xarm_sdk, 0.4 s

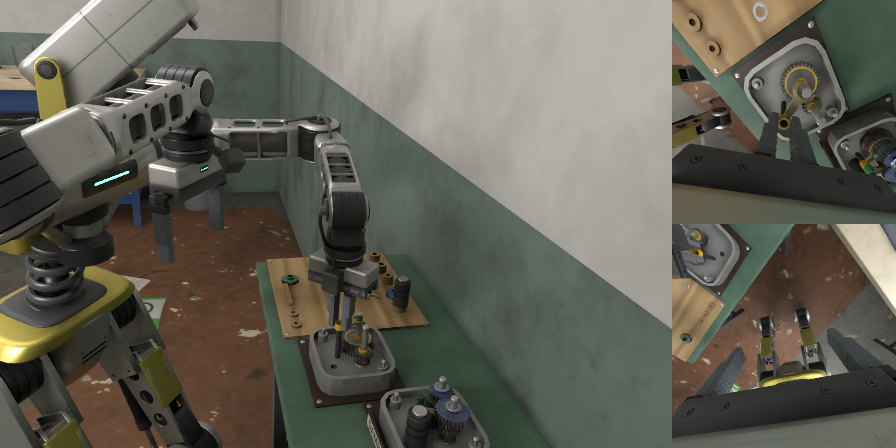R 289 -38 288, 0 0 -100, 0 -100 0, 110. L 466 125 97, 0 0 -100, 99 -16 0, 16. Base. Camera 719 -609 621, -32 86 -40, 93 37 5
right.set_servo_cartesian([289.1, -37.6, 288.2, -179.9, 0.0, 0.0])
right.set_gripper_position(850)
left.set_servo_cartesian([465.6, 125.4, 97.2, 179.8, 0.1, 80.6])
left.set_gripper_position(121)
base.move(0.0, 0.0, 0.0)

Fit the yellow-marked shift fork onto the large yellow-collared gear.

right.set_servo_cartesian([289.1, -37.5, 288.2, -179.9, 0.0, 0.0])
left.set_servo_cartesian([466.0, 125.2, 91.2, 179.8, 0.1, 80.7])
left.set_gripper_position(0)
